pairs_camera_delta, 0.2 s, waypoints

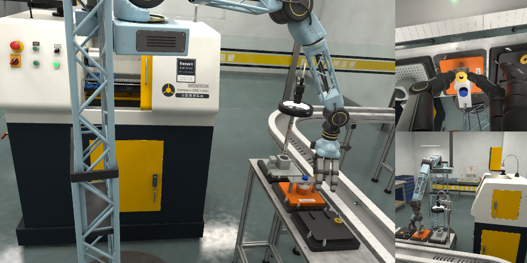R 520 184 1371, -8 90 42, -3 42 -91, 24, tips 0 -24 175, 30 94 176, 0 23 177, -30 94 176. Base. Camera 799, 9 -91 -42

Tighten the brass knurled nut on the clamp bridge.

position x=-2 y=+1 z=+2 rotation rx=-4.1 ry=+41.9 rz=+19.6 grip=-15 thumb thumb_x=+0 thumb_y=+11 thumb_z=-4 index index_x=+0 index_y=+0 index_z=+0 middle middle_x=+0 middle_y=-18 middle_z=-6 ring ring_x=+0 ring_y=+1 ring_z=+0 | base forward=+1 left=+0 turn_left=+0.0
